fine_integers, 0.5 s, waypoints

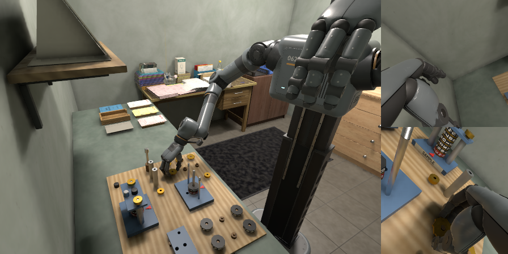R 489 -337 30, 0 1 -100, 100 -4 0, 36, tips 17 19 124, 26 71 124, 6 72 125, -13 40 62. L 580 181 586, 0 0 -100, -100 -1 0, 96, tips 17 13 122, 29 -106 123, 6 -107 125, -18 -107 121. Base. Camera 917 281 674, -57 -66 -48, -76 65 1
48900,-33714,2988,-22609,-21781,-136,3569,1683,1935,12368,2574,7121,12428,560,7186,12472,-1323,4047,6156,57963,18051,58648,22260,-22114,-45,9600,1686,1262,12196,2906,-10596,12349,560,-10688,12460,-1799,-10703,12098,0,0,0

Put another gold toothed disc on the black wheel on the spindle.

48853,-33479,9091,-22614,-21778,-132,2086,1783,3035,12168,2580,6693,12359,560,6629,12338,-1326,4144,5725,57950,18075,58649,22261,-22114,-43,9600,1684,1262,12196,2906,-10596,12349,560,-10688,12460,-1799,-10704,12098,-1,0,-3
